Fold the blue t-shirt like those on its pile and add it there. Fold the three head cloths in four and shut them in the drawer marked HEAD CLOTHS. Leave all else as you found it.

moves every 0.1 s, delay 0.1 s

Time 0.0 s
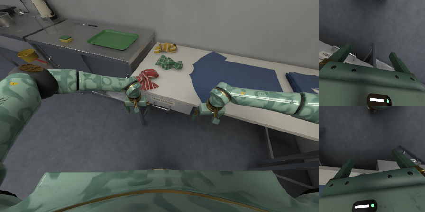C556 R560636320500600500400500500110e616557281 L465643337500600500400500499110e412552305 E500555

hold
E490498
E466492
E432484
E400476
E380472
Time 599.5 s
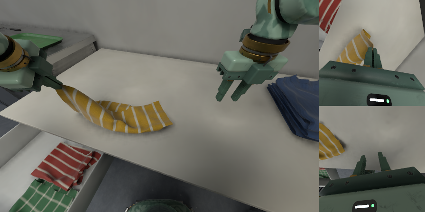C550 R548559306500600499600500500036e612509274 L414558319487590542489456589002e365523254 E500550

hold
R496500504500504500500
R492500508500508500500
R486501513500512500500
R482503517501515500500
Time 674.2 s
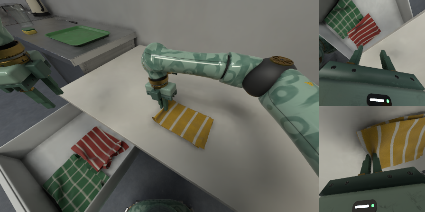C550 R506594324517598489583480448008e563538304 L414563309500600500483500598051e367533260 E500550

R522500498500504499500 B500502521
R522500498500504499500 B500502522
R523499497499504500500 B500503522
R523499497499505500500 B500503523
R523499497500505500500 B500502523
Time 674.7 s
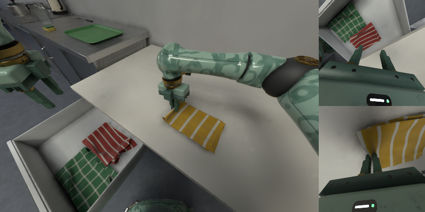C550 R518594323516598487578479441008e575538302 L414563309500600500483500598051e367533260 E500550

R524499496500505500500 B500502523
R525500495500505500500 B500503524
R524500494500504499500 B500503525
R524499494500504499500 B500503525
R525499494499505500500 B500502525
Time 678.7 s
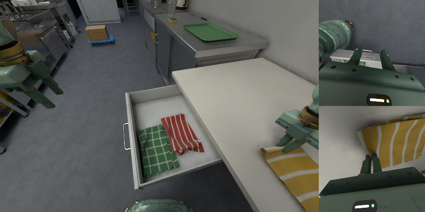C550 R604594279505598480525479405008e636539227 L414563309500600500483500598051e367533260 E500550

R508499490500502500500 B500501513
R508499491500502500500 B500502512
R507500492500502500500 B500501511
R506500492500502500500 B500501510
R507500492500502500500 B500501509
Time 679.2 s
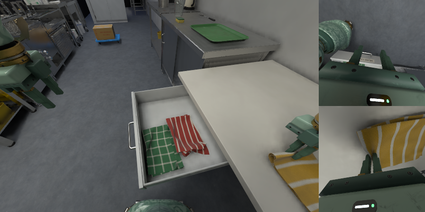C550 R607594275504598479521479404008e636539220 L414563309500600500483500598051e367533260 E500550

R505499493 B500501508
R504499494500501500500 B500501507
R504499495500502500500 B500501506
R504500496 B500500505
R503500497 B500500505
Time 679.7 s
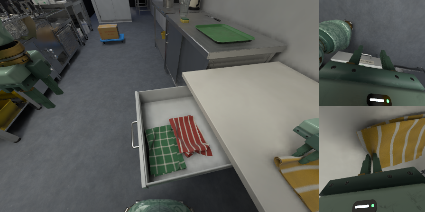C550 R610594272503598479518479404008e635539216 L414563309500600500483500598051e367533260 E500550

R503500497 B500501504
hold
R500499498500501500500 B500500501
hold
hold
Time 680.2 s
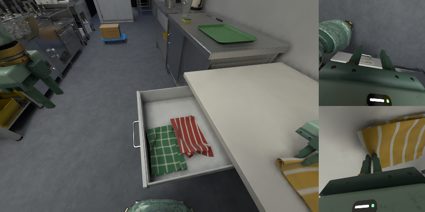C550 R611594271503598479517479404008e635539215 L414563309500600500483500598051e367533260 E500550

hold
E498500
E483500
E456500
E427500
E412500
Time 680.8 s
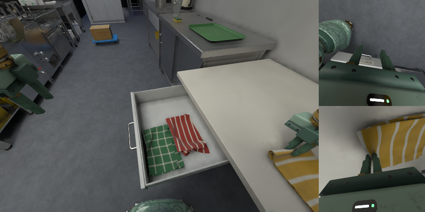C550 R604594287506598480531479407008e636539235 L404563296500600500469500595051e364533241 E492550

E418500
E445500
hold
hold
hold
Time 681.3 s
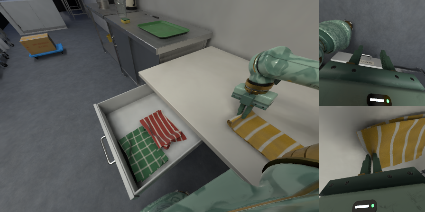C550 R583594315512598482556479420008e629539275 L389563267500600500443500582051e366533203 E475550

hold
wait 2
R499499506500501500500
R498499514
R496499523499502499500
R494499529499503499500
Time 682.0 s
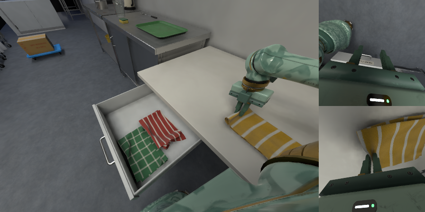C550 R582594319511598482555479419008e627538280 L389563266500600500443500582051e366533202 E475550

R492499532499504499500
R491499532499504499500
R491498532499503499500
R490498532499503499500
R489499531499503499500
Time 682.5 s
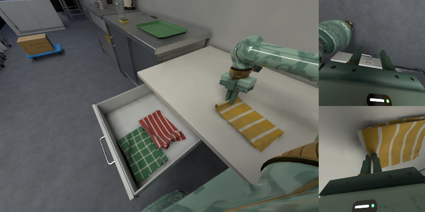C550 R578593336512597478550475417008e619538296 L389563266500600500443500582051e367533202 E475550

R489499531500503498500
R488499530500503499500
R486499530
R486499531501499500500e477497522
R486499531501497500500
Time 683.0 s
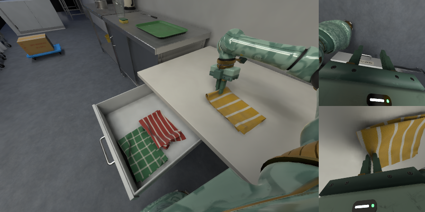C550 R571593353512596475546472415008e607538310 L389563266500600500443500582051e366533202 E475550

R486499531502496500500
R486500531502495500500
R485500530502495501500
R482500528502495501500
R479499526502495501500
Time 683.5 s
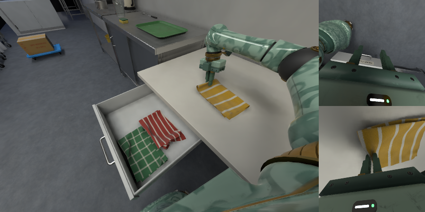C550 R564593369513597478552474419008e591539321 L389564266500600500443500582051e367533202 E475550

R476499524503494501500
R474499522504492501500
R473499520505490502500
R472500519505489503500
R471500519505488503500
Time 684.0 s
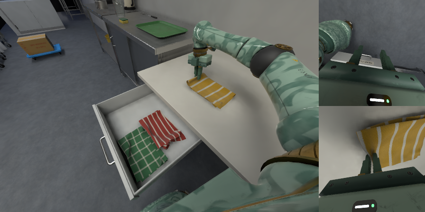C550 R550593382514598484564479426008e576541327 L389564266500600500443500582051e367533202 E475550

R470499519506488503500
R470499518506488502500
R470499517505487501500
R470499515505485500500
R469499512505485499500
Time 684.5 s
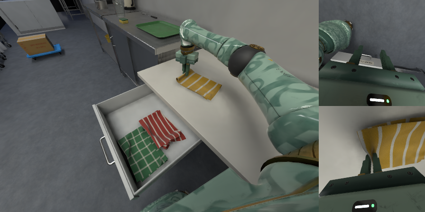C550 R534593391512599495580487441008e559542330 L389564266500600500443500582051e367533202 E475550

R468499508504484498500
R467499503504484497500
R467499500504484496500
R470499497504484496500
R472499495503484495500e487498498
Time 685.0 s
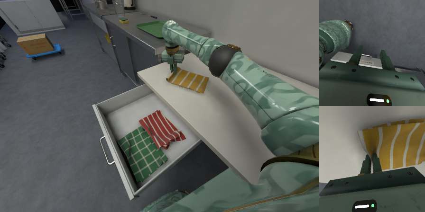C550 R517593394518598505593485466008e545542329 L389564266500600500443500582051e367533202 E475550

R473499492503485494500
R473499490502485493500
R475499487502485492500
R476500485501485492500
R477499483501486491497
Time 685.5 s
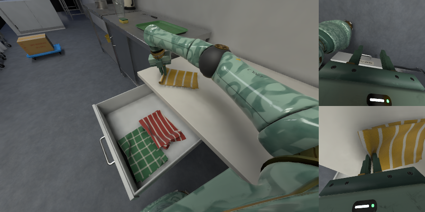C550 R503593389527595516596474492008e538542328 L389563266500600500443500582051e367533202 E475550

R477499482500486491500
R478499480500487491500
R480499479499487490500
R484499482499489491500
R489499486499493494500
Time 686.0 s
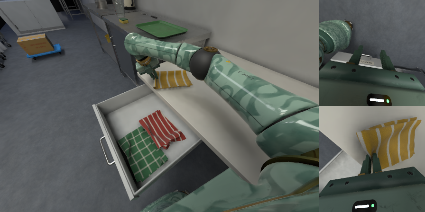C550 R491593379538589524589458516007e530542326 L389563266500600500443500582051e367533202 E475550

R494500492499497497497
R499500498500499499497
hold
hold
R500499499
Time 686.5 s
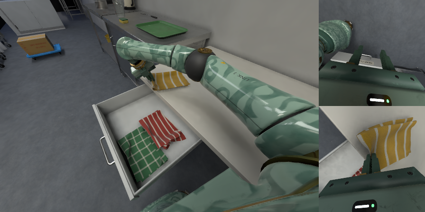C550 R489593376541588525587454520003e529543325 L389563266500600500443500582051e367533202 E475550

hold
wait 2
R495499493500498499500
R489500486500496497500
R481504478500493495500
R477508473501491493500e482501492
